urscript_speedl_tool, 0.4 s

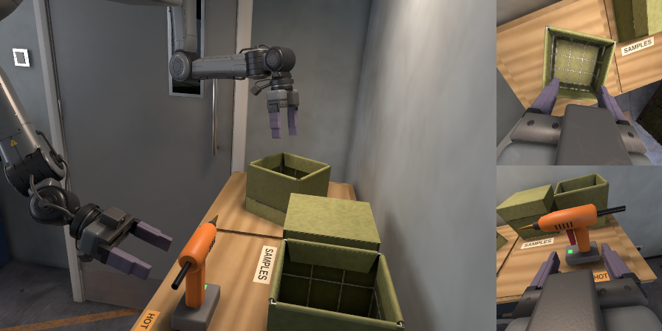R -153 383 563, 92 35 -18, -19 0 -98, 82. L 122 251 1018, 13 97 -18, -65 -5 -76, 75. Base. Camera 506, 2 33 94, 100 -5 0

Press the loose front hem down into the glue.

halt
